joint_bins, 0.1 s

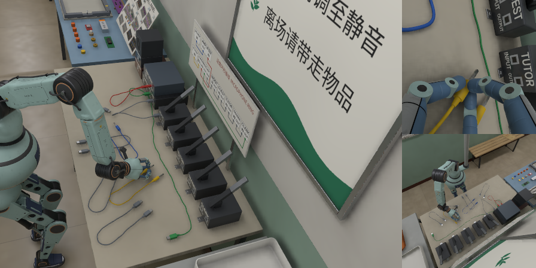R joints 44 48 107 -83 -56 83, 484 -242 26, 72 37 -59, 66 -63 42, 7, tips 0 -14 146, 6 3 143, -11 9 146. Torso joints 258. Base. Camera 128 -1348 1358, 34 64 -69, 93 -36 13

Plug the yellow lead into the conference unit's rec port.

123 121 133 128 130 131 0 128 128 128 128 128 128 128 128 128 128 128 128 128
